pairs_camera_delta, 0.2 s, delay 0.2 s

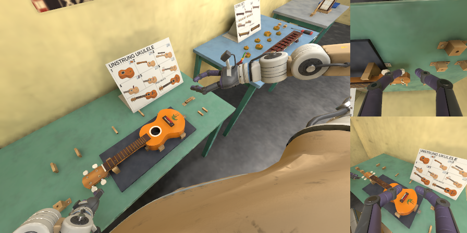R 75 -121 525, -84 6 53, 29 -77 56, 27, tips 0 -22 146, 0 21 146. L -324 310 544, -38 15 91, -74 54 -40, 28, tips 0 22 146, 0 -22 146. Base. Head -28 54. Camera 685, 0 -58 -81

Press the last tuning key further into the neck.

R: position x=+0 y=+0 z=+0 grip=+1 thumb thumb_x=+0 thumb_y=+0 thumb_z=+0 index index_x=+0 index_y=+0 index_z=+0 | L: position x=+0 y=-8 z=-14 rotation rx=+0.2 ry=-0.1 rz=+0.1 grip=+1 thumb thumb_x=+0 thumb_y=-1 thumb_z=+0 index index_x=+0 index_y=+0 index_z=+0
